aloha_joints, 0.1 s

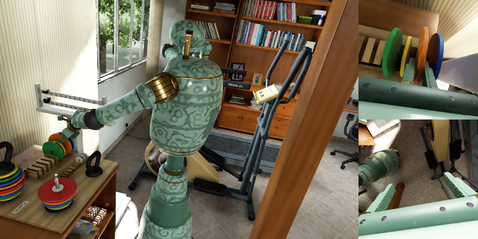R joints 102 25 72 114 34 121 -4, 84 -598 465, 0 0 -100, 0 -100 0, 110. L joints 56 25 -82 63 45 -60 -96, 614 219 123, 58 11 -81, 17 -99 -1, 16. Torso joints 527. Base. Camera -352 1074 853, 29 -87 -41, -92 -37 12
[0.984, 0.436, -1.425, 1.094, 0.778, -1.042, -1.681, 0.15, 1.773, 0.445, 1.257, 1.994, 0.597, 2.117, -0.066, 1.00, 0.527, 0.000, 0.000, 0.000]

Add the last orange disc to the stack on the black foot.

[0.983, 0.431, -1.426, 1.086, 0.775, -1.036, -1.683, 0.15, 1.773, 0.445, 1.258, 1.994, 0.597, 2.117, -0.066, 1.00, 0.527, 0.000, 0.000, 0.000]
